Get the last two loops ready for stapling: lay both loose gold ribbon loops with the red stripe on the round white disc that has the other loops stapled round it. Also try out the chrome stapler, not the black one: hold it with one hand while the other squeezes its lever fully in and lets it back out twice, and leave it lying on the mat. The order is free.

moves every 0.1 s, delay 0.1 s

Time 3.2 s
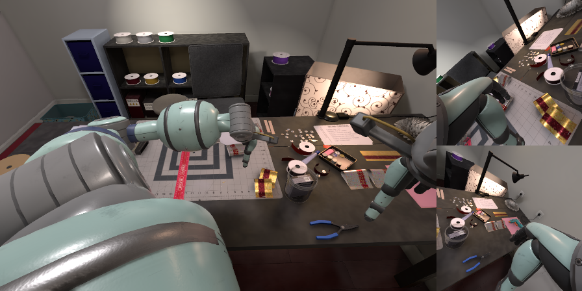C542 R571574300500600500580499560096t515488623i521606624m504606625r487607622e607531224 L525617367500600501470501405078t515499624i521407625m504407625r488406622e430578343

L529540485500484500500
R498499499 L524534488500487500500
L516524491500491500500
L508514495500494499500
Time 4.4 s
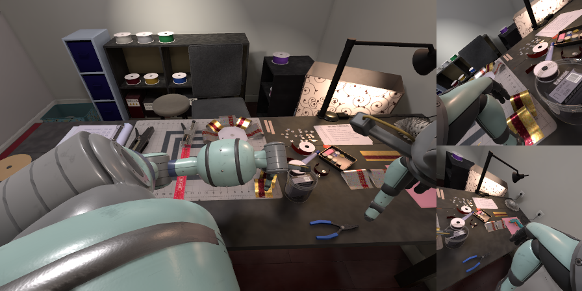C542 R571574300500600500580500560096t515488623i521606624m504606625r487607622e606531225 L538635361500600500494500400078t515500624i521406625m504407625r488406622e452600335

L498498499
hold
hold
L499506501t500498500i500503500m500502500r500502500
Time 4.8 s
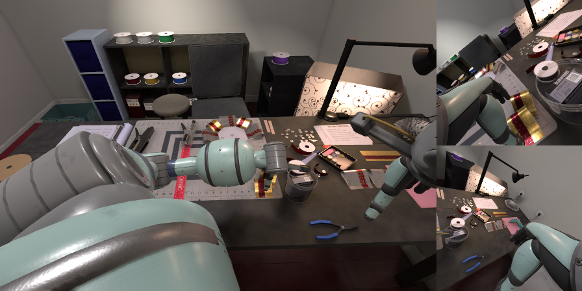C542 R571574300500600500580500560096t515488623i521606624m504606625r487607622e607531225 L538635361500600500494500400078t515500624i521406625m504407625r488406622e452600335

L499512503500499500500t500495500i500507500m500505500r500505500
L499519503t500491500i500509500m500508500r500508500
L500523502500499500500t500490500i500510500m500510500r500510500
L499521501t500489500i500510500m500511500r500511500
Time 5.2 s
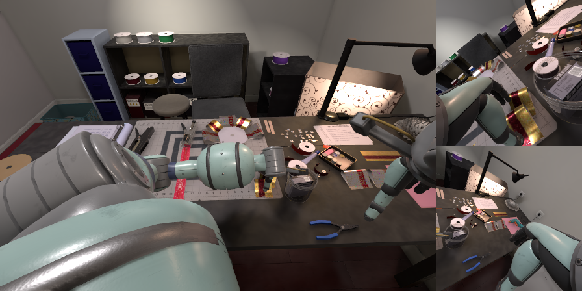C542 R571574300500600500580500560096t515488623i521606624m504606625r487607622e607531225 L538641362500600500495500400064t515493624i521415625m504413625r488413622e452601334

L499515500t500489500i500511500m500511500r500511500
L499507499t500490500i500511500m500511500r500511500
Lt500491500i500511500m500511500r500510500
Lt500491500i500511500m500511500r500510500
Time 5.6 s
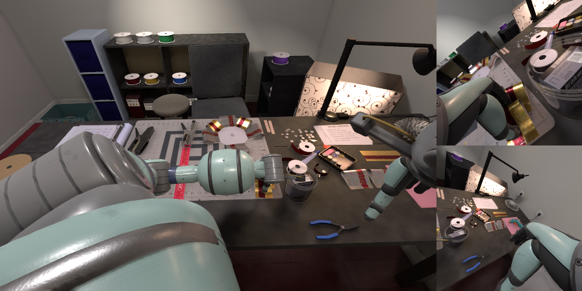C542 R571574300500600500580500560096t515488623i521606624m504606625r487607622e607531225 L538647362500600500496500400037t515480624i521429625m504428625r488427622e452603332

Lt500490500i500510500m500510500r500511500
Lt500490500i500504500m500505500r500505500
Lt500496500i500503500m500504500r500504500
Lt500498500i500501500m500501500r500502500
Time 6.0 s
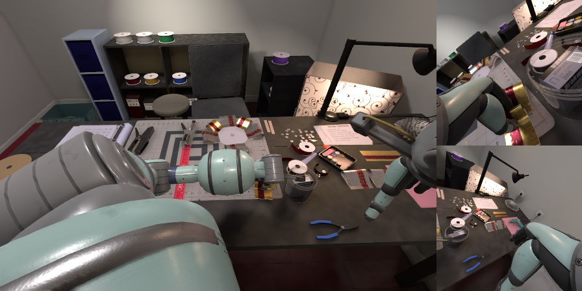C542 R571574300500600500580500560096t515488623i521606624m504606625r487607622e607531225 L538647362500600500496500400016t515469625i521438625m504438626r488438622e452603332

Lt501490497i500507498m500504499r500506500
Lt502481493i499512496m500507497r500507500
Lt501483494
Lt500494498i500504499m500503499
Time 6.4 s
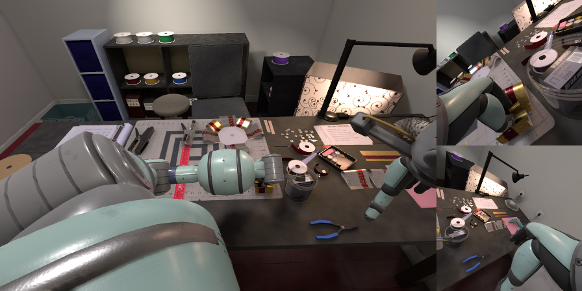C542 R571574300500600500580500560096t515488623i521606624m504606625r487607622e607531225 L538647362500600500496500400000t516459622i520445624m504444624r488444622e452603332

Lt500497499i500503499m500500501r500502500
Lt500499500i500502500
Lt499501501i500501501r500502500
Lt499503501
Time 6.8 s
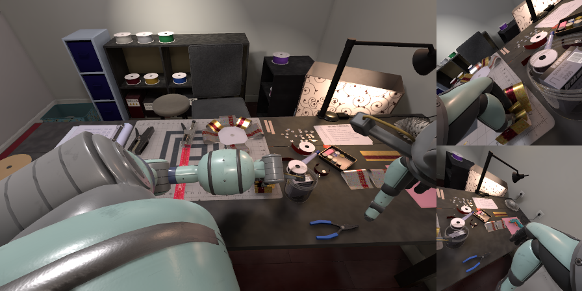C542 R571574300500600500580500560096t515488623i521606624m504606625r487607622e607531225 L538647362500600500496500400000t516459622i520445624m504444624r487446622e452603332

Lr500502500
Lt500502501
L499498500i501500500m500500501
L499494500t500501501i500499500
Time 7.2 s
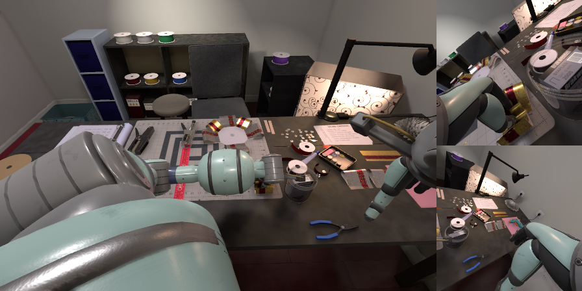C542 R571574300500600500580500560096t515488623i521606624m504606625r487607622e607531225 L538647362500600500496500400003t515463624i521446625m504444624r487448622e452603332

L499487501r500501500
L499480502m500501500r500502500
L499476503i500501500e511493509
L499479502
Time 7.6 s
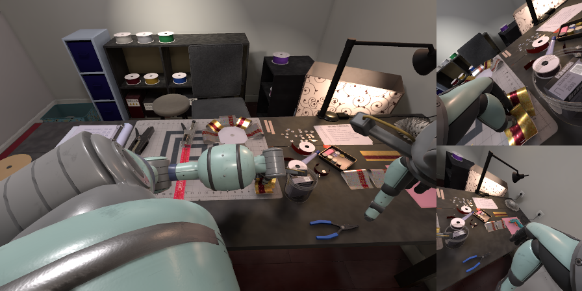C542 R571574300500600500580500560096t515488623i521606624m504606625r487607622e607531225 L538641363500600500496500400005t515464624i521444625m504445625r487450622e452602333

L499485502
L499492500
hold
hold
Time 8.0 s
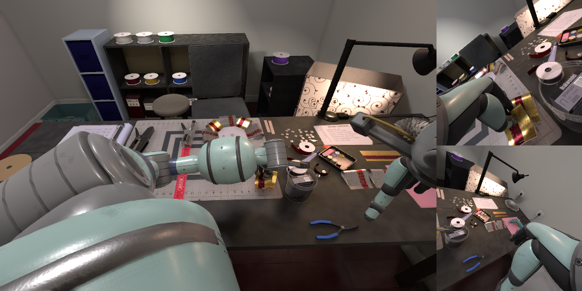C542 R571574300500600500580500560096t515488623i521606624m504606625r487607622e607531225 L538635364500600500496500400004t515464624i521445625m504445625r487450622e452600335

hold
L497496507
L495493517
L492489530
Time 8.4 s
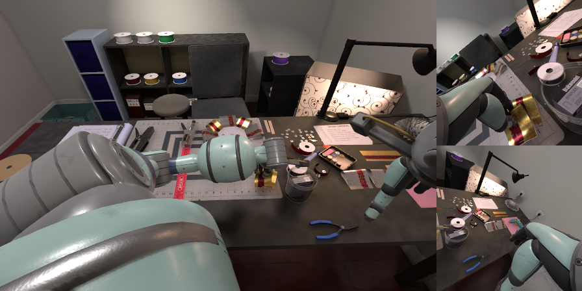C542 R571574300500600500580500560096t515488623i521606624m504606625r487607622e606531225 L538635366500600500496500400004t515464624i521445625m504445625r487450622e452599336

L490487540500501500500
L487488547500503500500
L485492550500505499500
L483496552500507499500e497482513
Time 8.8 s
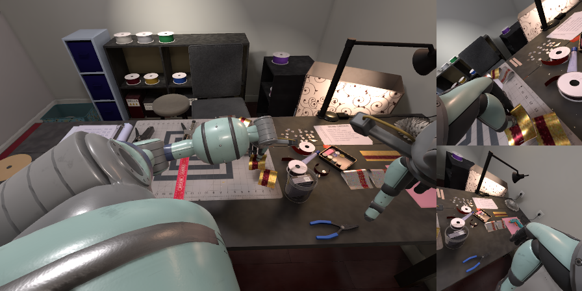C542 R571574300500600500580500560096t515488623i521606624m504606625r487607622e606531225 L533630384500600500493500400004t515464624i521445625m504445625r487450622e449593340

L483500552500508500500
L483501552501508500500
L483501552501508499500
L483501552500508499500
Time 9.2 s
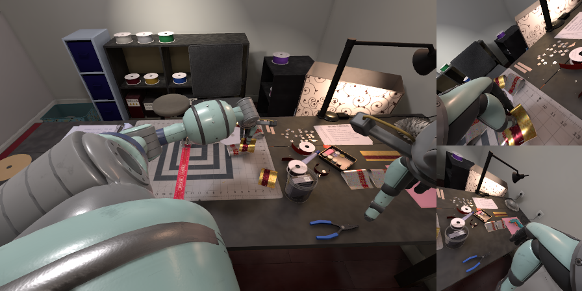C542 R571574300500600500580499560096t515488623i521606624m504606625r487607622e607531225 L527630406499600500481500402004t515464624i521445625m504445625r487450622e445585345

L484503551500508499500
L487511548501507500500
L492519544501505500500
L498528534500503500500
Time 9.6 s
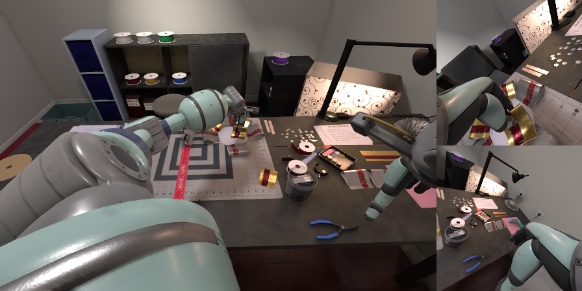C542 R571574300500600500580499560096t515488623i521606624m504606625r487607622e607531225 L521633429500600500471500404004t515464624i521445625m504445625r487450622e449582348

L503531522
L504526509
L503517502
L501508499
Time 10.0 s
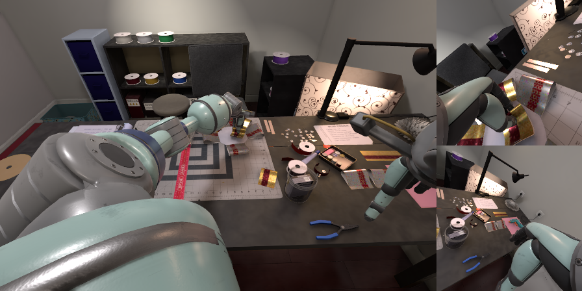C542 R571574300500600500580500560096t515488623i521606624m504606625r487607622e606531224 L521645438500600499469499405004t515464624i521445625m504445625r487450622e462583348

hold
hold
hold
hold
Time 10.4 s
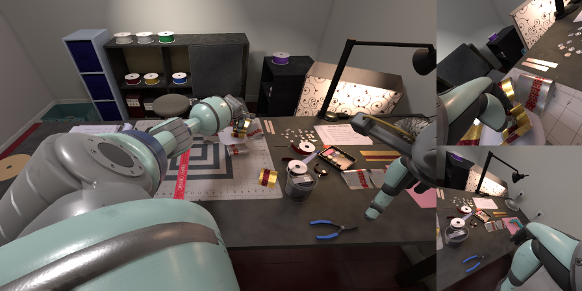C542 R571574300500600500580499560096t515488623i521606624m504606625r487607622e607531225 L522646439500600500469500405004t515464624i521445625m504445625r487450622e464584348

L498499497
L499499497
hold
hold
